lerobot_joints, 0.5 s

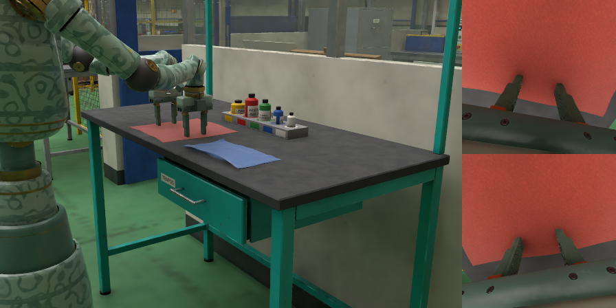R joints 49 11 -46 64 75 -113 -18, 531 -137 874, 0 0 -100, 100 -3 0, 52. L joints 52 1 -46 55 69 -111 -20, 536 76 874, 0 0 -100, -100 3 0, 52. Torso joints 414. Base. Camera -307 -1533 1242, 56 79 -26, 82 -58 0
{"right_j1.pos": 49.3, "right_j2.pos": 11.2, "right_j3.pos": -46.2, "right_j4.pos": 63.9, "right_j5.pos": 74.7, "right_j6.pos": -113.4, "right_j7.pos": -17.6, "right_grip.pos": 48, "left_j1.pos": 51.6, "left_j2.pos": 1.2, "left_j3.pos": -45.6, "left_j4.pos": 54.8, "left_j5.pos": 68.8, "left_j6.pos": -111.4, "left_j7.pos": -20.5, "left_grip.pos": 47, "t1.pos": 414.0, "forward.pos": 0.0, "left.pos": 0.0, "turn_left.pos": 0.0}

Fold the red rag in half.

{"right_j1.pos": 49.2, "right_j2.pos": 11.0, "right_j3.pos": -46.4, "right_j4.pos": 63.0, "right_j5.pos": 74.1, "right_j6.pos": -112.4, "right_j7.pos": -18.5, "right_grip.pos": 22, "left_j1.pos": 51.8, "left_j2.pos": 1.1, "left_j3.pos": -45.7, "left_j4.pos": 53.7, "left_j5.pos": 68.4, "left_j6.pos": -110.3, "left_j7.pos": -21.4, "left_grip.pos": 9, "t1.pos": 413.8, "forward.pos": 0.0, "left.pos": -0.1, "turn_left.pos": 0.0}
